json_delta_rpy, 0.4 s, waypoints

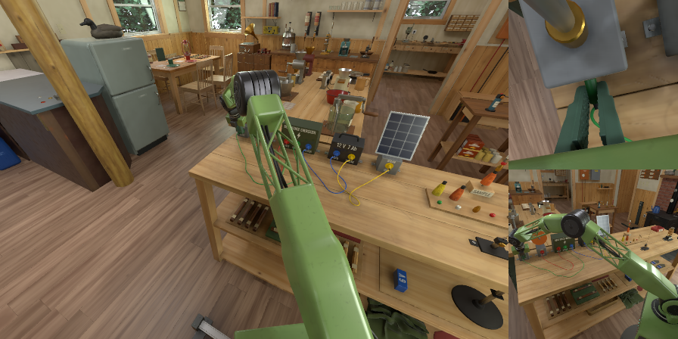R 1133 161 918, 30 -20 -93, -53 -85 1, 12. Base. Head -6 38. Camera 25 187 1502, 78 -8 -62, -10 -100 0

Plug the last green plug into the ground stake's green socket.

{"arm": {"position": {"x": 11.0, "y": -5.8, "z": -1.1}, "rotation": {"roll": -0.3, "pitch": -1.2, "yaw": 0.2}, "grip": 0.00}}
